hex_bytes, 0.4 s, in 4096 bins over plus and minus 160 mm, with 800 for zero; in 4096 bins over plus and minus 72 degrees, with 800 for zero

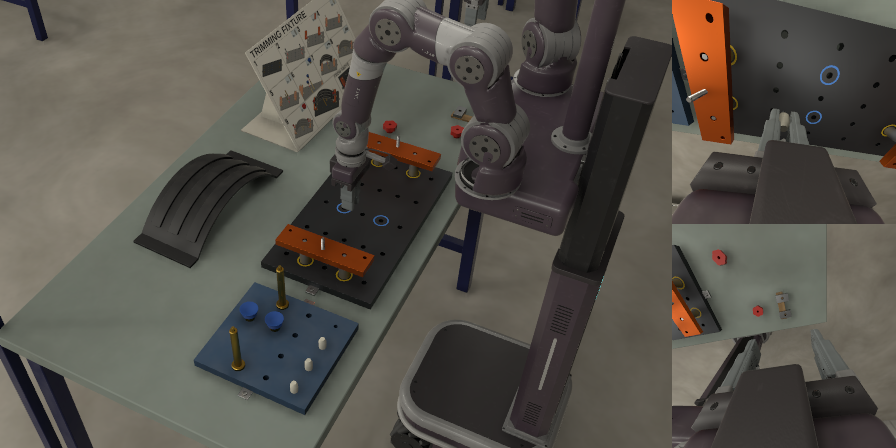R 362 1019 1819, 0 100 0, 46 0 89, 74. L 32 1190 1312, 0 100 -1, 46 1 89, 15. Base. Camera 1320, 0 69 72, 100 0 0

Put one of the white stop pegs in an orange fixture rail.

7FE80580080080080037299CC647E1800800800FFF800800800
